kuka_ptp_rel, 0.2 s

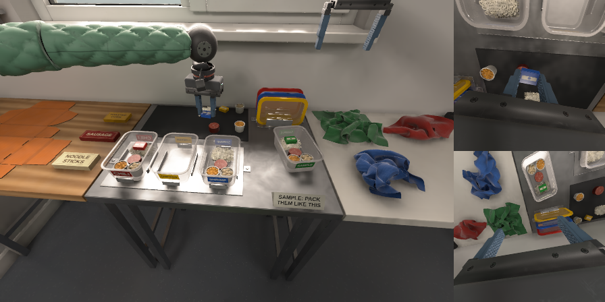R joints 125 49 -102 105 -65 98 -125, 710 -245 1138, 0 0 -100, 0 100 0, 110. L joints 105 42 -99 111 100 -86 60, 714 123 920, 1 0 -100, 16 99 0, 35. Torso joints 503. Head 5 42. Camera 145 6 1268, 73 6 -68, 8 -100 0

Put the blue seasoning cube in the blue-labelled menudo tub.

R: PTP_REL {A1 0.07, A2 -0.03, A3 0.04, A4 -0.09, A5 0.07, A6 0.09, A7 -0.03}
L: PTP_REL {A1 1.23, A2 -0.70, A3 -0.40, A4 4.45, A5 1.08, A6 0.80, A7 7.88}
L: GRIP(32.6)
SET_torso({t1 -1.4})
